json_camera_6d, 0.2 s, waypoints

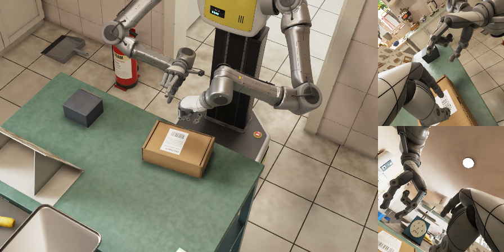R -77 -111 1905, -32 93 -20, -12 -25 -96, 42, tips 12 11 134, 16 91 136, 7 47 80, -11 43 71. L 5 -24 1862, -5 66 75, 93 30 -21, 12, tips 15 -31 134, 16 -71 136, 7 -47 80, -11 -43 71. Base. Camera 2362, 5 -66 -75
{"right": {"position": [-0.077, -0.111, 1.905], "rotation": [0.941, 0.283, -0.186, -0.117, -0.245, -0.962], "gripper": 0.042, "thumb": [0.012, 0.011, 0.134], "index": [0.016, 0.091, 0.136], "middle": [0.007, 0.047, 0.080], "ring": [-0.011, 0.043, 0.071]}, "left": {"position": [0.005, -0.024, 1.862], "rotation": [0.362, -0.686, 0.631, 0.931, 0.300, -0.208], "gripper": 0.012, "thumb": [0.015, -0.031, 0.134], "index": [0.016, -0.071, 0.136], "middle": [0.007, -0.047, 0.080], "ring": [-0.011, -0.043, 0.071]}, "base": [0.000, 0.000, 0.000]}

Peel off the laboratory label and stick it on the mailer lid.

{"right": {"position": [-0.077, -0.110, 1.905], "rotation": [0.940, 0.284, -0.187, -0.117, -0.245, -0.962], "gripper": 0.042, "thumb": [0.012, 0.011, 0.134], "index": [0.016, 0.091, 0.136], "middle": [0.006, 0.047, 0.080], "ring": [-0.011, 0.044, 0.071]}, "left": {"position": [0.043, -0.040, 1.847], "rotation": [0.364, -0.692, 0.624, 0.930, 0.301, -0.209], "gripper": 0.012, "thumb": [0.015, -0.031, 0.134], "index": [0.017, -0.071, 0.135], "middle": [0.007, -0.047, 0.080], "ring": [-0.011, -0.043, 0.071]}, "base": [0.000, 0.000, 0.000]}
